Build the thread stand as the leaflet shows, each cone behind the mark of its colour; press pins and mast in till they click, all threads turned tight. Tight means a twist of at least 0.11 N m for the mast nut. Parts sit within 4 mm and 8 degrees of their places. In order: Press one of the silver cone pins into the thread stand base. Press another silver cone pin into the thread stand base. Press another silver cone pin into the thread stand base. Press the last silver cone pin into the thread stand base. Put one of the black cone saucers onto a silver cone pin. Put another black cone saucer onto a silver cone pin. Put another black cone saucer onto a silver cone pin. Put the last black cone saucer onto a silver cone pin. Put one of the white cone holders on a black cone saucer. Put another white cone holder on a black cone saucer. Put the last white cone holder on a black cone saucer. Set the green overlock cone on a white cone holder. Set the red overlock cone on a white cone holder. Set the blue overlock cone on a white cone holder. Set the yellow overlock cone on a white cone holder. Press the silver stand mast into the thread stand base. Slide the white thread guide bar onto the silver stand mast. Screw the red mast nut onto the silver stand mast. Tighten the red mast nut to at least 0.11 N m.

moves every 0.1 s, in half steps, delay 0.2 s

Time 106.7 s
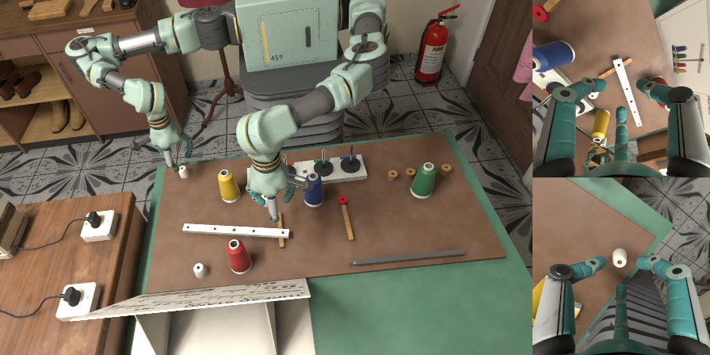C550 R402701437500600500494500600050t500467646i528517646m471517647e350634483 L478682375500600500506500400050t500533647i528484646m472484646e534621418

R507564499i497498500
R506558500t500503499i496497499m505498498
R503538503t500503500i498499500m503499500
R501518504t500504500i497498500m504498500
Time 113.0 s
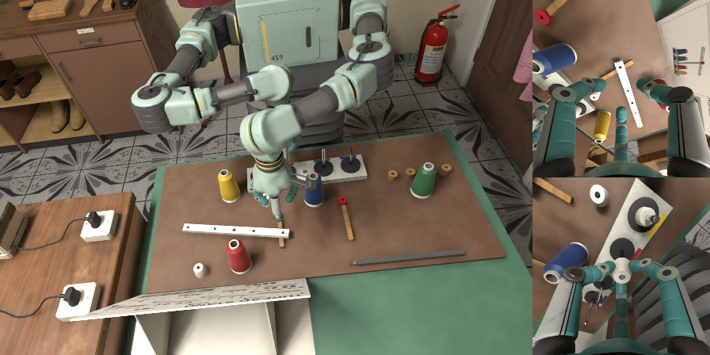C550 R484692426501600500494500600022t500482646i518510646m484510646e416631412 L481682375500600499506499400050t500533647i528484646m472484646e538621418

R503546503 L581496509
R500540503 L545498508
R499534501t500506498i492496497m507496497 L520498506
R499522501500500500500t500502499i497499499m503499499
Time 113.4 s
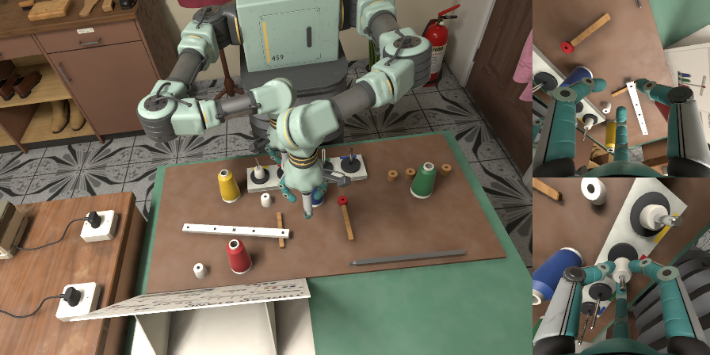C550 R485701426500600500494500600022t500482646i518510646m484510646e416638412 L498681376500600499506499400050t500533647i529484646m472484646e555620418

R499506501t500499500i501500500m499500500
R501480501t500498500i502501500m498501500
R500456503t500497500i503501500m497501500
R500418500500504500500t500496500i504502500m497502500
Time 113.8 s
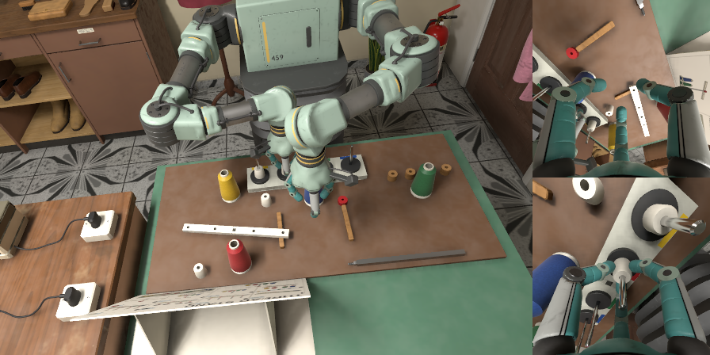C550 R485706426501600500494500600024t500481646i519511646m483510646e416641413 L500682376500600499506499400050t500533647i529484646m472484646e557620418

R494392494500508500500t500491500i506504500m493504500
R479386473500516500500i504503500
R460398449500522500500t500496500i501501500m497502500
R440422424500528500500t500495500i504502500m495503500
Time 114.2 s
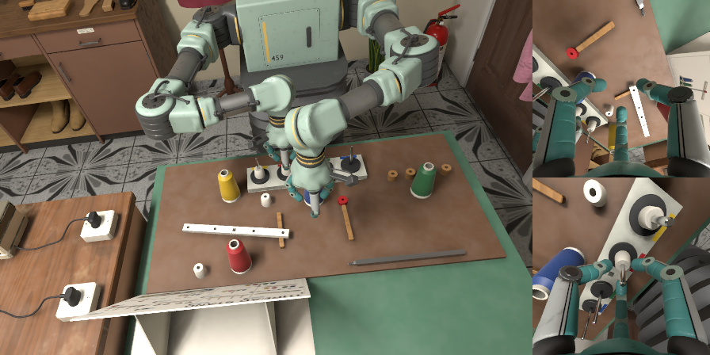C550 R484695426500600500496500600034t500476647i523513646m479512646e416634412 L500682376500600500506500400050t500533647i529484646m472484646e557620418

R427442409500532500500
R420462399501532501500
R416476395501532501500
R414488393499532501500
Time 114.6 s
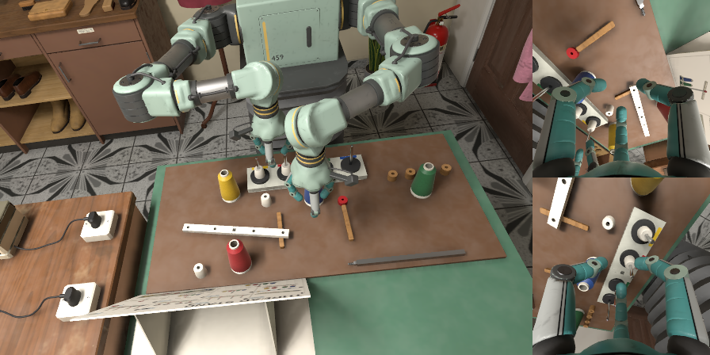C550 R476681415501600500510500599047t500468647i527516646m473516646e406624416 L500682376500600499506499400050t500533647i529484646m472484646e557620418

R414496393499532501500
R416506392499532501500
R417512393499532501500
R417518393499530501500
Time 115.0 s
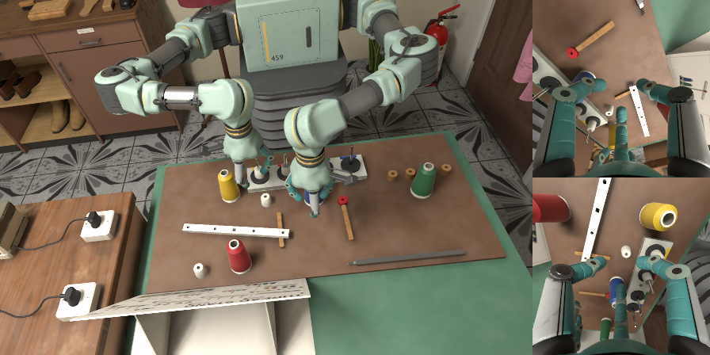C550 R461678396500600501529499596050t500467647i528516646m471517647e395621421 L500682376500600499506499400050t500533647i529484646m472484646e557620418

R417522396499530501500
R419530397499530501500
R420538399499532501500
R423548402499532501500
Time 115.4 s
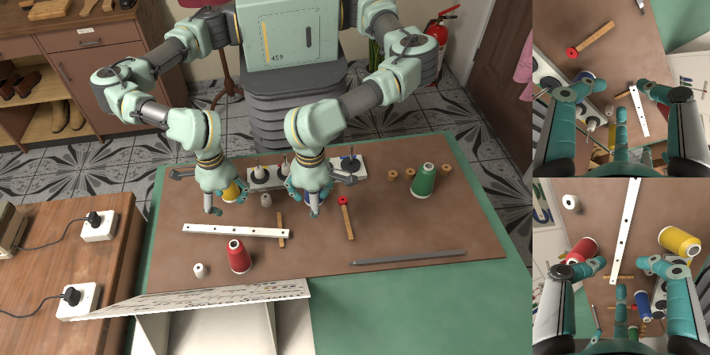C550 R447681377500600501546499589050t500467647i528516646m471517647e393623423 L500682376500600499506499400050t500533647i529484646m472484646e557620418

R427558409499530501500
R441566423497522500500
R454570441
R474562463
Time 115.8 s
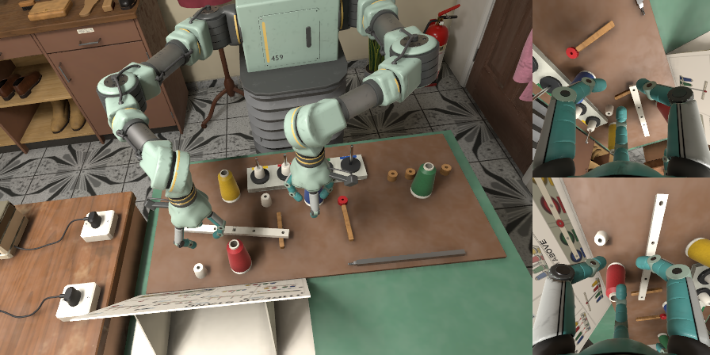C550 R433689360500600502562499579050t500467647i528516646m471517647e396627420 L500682376500600499506499400050t500533647i529484646m472484646e557620418

R487544482497502503500
R499522496
hold
R503496506
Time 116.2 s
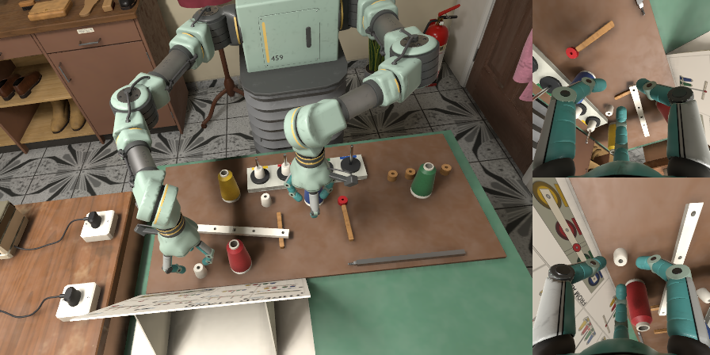C550 R426700351501600501566499575050t500467647i528516646m471517647e401634418 L500682376500600500506500400050t500533647i529484646m472484646e557620418

hold
hold
R503496503
hold
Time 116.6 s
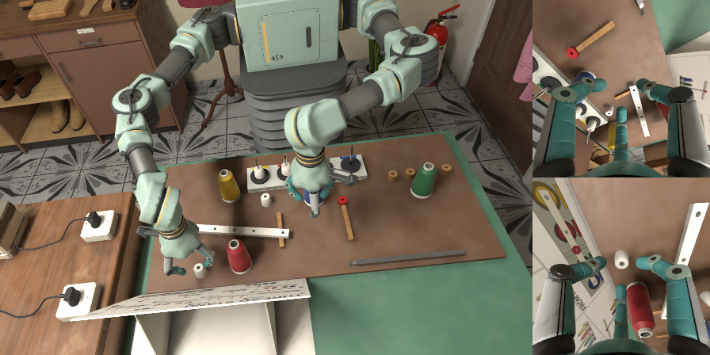C550 R426701351500600500566500575050t500467647i528516646m471517647e401635418 L500682376500600499506499400050t500533647i529484646m472484646e557620418

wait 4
R501496504
hold
hold
R501496504 L485508518500502500500e486516494
L463522537500504500500e479526493
L435538560500508500500e466536492
L421548574500510500500e459538493
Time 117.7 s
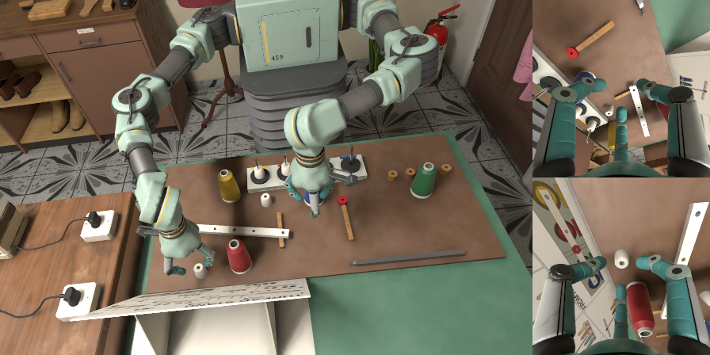C550 R426701351500600500566500575050t500467647i528516646m471517647e401635418 L500682376500600499506499400050t500533647i529484646m472484646e557620418

L410554583500512500500e448546493
R501496504 L407554586500512500500
L407554586500512500500
L411552581500512500500
